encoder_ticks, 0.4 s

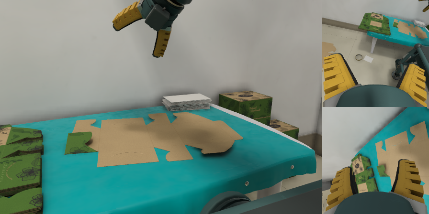R joints 76 65 -22 119 -24 -74 -120, 87 -593 586, 34 -65 -68, -80 18 -57, 71. L joints 42 88 21 87 25 38 33, 463 58 572, -2 -92 -39, -100 0 5, 87. Torso joints 31. Camera 277 -23 604, -37 -88 -28, -92 39 -1
2911,2783,1799,3396,1771,1205,685,71,2522,3054,2286,3043,2332,2476,2419,87,31

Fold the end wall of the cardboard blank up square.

2876,2801,1919,3248,1817,1579,928,70,2522,3054,2286,3042,2332,2476,2419,87,32
